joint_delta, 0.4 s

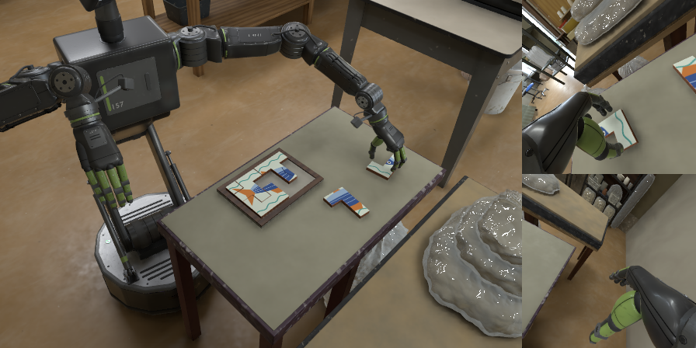R joints 112 47 -79 117 -99 94 -111, 448 -156 316, 0 0 -100, 100 0 0, 96, tips 15 -12 123, 21 106 124, 4 106 125, -13 107 122, -28 104 102. L joints 90 73 -111 58 97 -36 6, 517 639 44, -1 0 -100, -94 -34 1, 62, tips 15 -8 125, 24 -86 126, 6 -85 125, -10 -40 66, -21 -39 60. Torso joints 334. Base. Camera 1149 -254 1006, -58 39 -71, 53 85 3

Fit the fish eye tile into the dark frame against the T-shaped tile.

L476491502491508526499530t500516500i500485500m500485500r500500499l500500500 B500500500
